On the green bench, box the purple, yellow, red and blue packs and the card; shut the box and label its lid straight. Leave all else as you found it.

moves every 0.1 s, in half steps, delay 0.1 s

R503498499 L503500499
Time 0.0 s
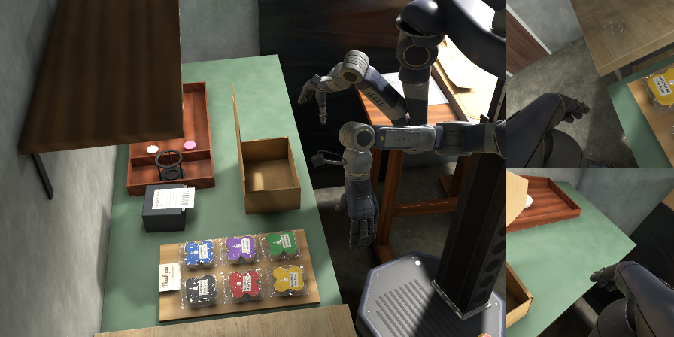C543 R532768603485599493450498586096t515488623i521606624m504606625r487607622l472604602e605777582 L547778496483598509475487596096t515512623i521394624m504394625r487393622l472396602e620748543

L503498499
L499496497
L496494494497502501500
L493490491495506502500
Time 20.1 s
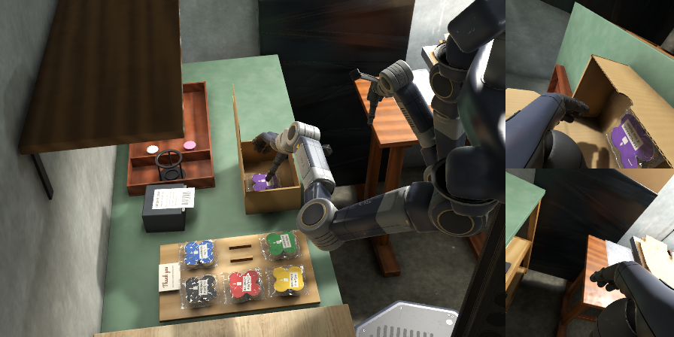C543 R576768602484599504515499599096t515488623i521606624m504606625r487607622l472604602e619777540 L497782565452587495511500401096t515512623i521394624m504393626r487393621l472396602e527738463

L513464443499500502500
L516484420
L518496406498502504500e502526412
L520502400498502504500e509526406
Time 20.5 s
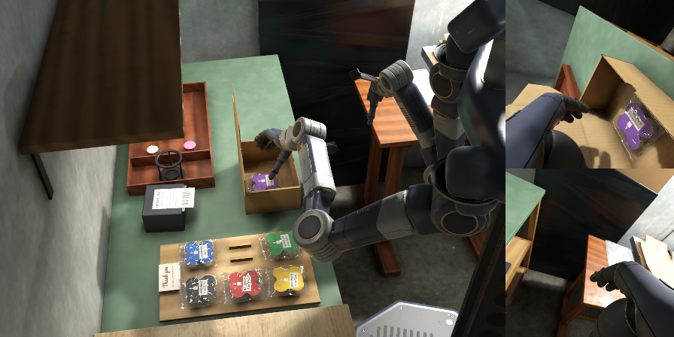C543 R576768602484599504515499599096t515488623i521606624m504606625r487607622l472604602e619777540 L500775551450587495510500401096t515512623i521394624m504393626r487393621l472396602e526741448

L521504398498502504500e518526404
L520504400498502504500e527526405
L518504399e533522405
L518506399498500504500e542518405
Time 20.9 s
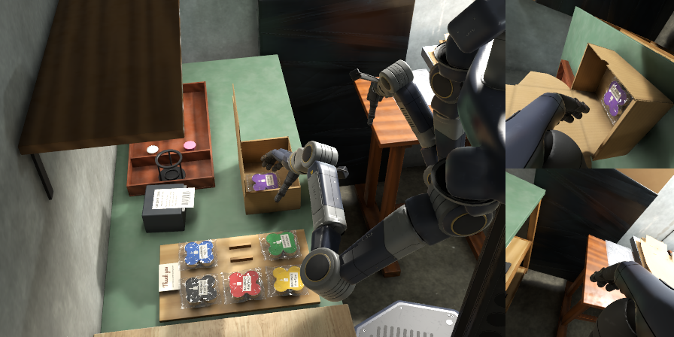C543 R576768602484599504515499599096t515488623i521606624m504606625r487607622l472604602e619777540 L504776530447585496508501400096t515512623i521394624m504393626r487393621l472396602e532747427

L520508400498502504500e551514404
L522512401498502504500e560510403
L525516402e566502404
L525518402499502502500
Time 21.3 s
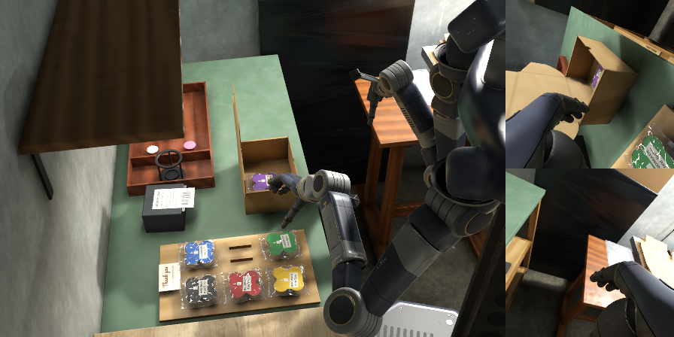C543 R576768602484599504515499599096t515488623i521606624m504606625r487607622l472604602e619776540 L508777511445583497507501400096t515512623i521394624m504393626r487393621l472396602e542749411

L525520402498502504500
L527522403
L525520409499502502500
L522518416499502502500
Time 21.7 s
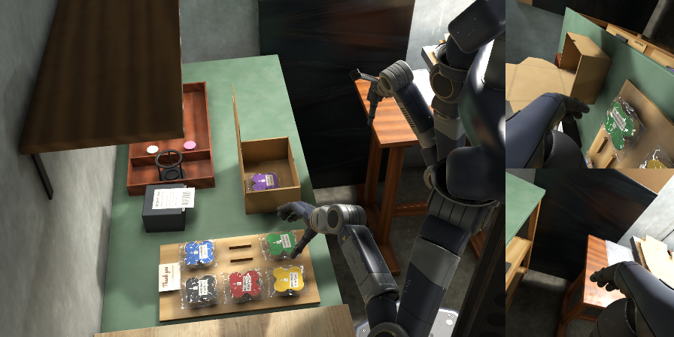C543 R576768602484599504515499599096t515488623i521606624m504606625r487607622l472604602e619776540 L513781489443582497506501400096t515512623i521394624m504393626r487393621l472396602e560745390

L518516436
L513510458497500501500
L507504479
hold
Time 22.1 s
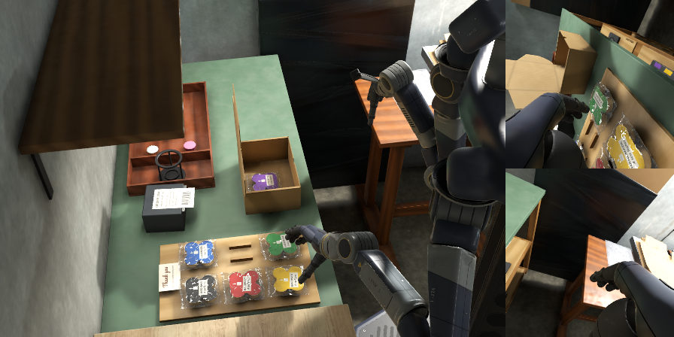C543 R576768602484599504515498599096t515488623i521606624m504606625r487607622l472604602e619776540 L517784475441581497505500400096t515512623i521394624m504393626r487393621l472396602e573736378

hold
hold
hold
hold
